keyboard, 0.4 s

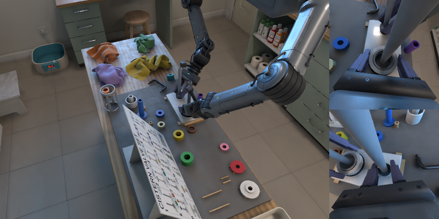R 53 858 918, -55 68 -48, -67 -1 74, 34. L 94 857 817, -21 68 70, 96 -1 29, 73. Base. Camera 1697, -2 73 68, 100 2 0

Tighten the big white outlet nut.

R> d1 f1 w2 e24 x8 L> s1 e24 x10
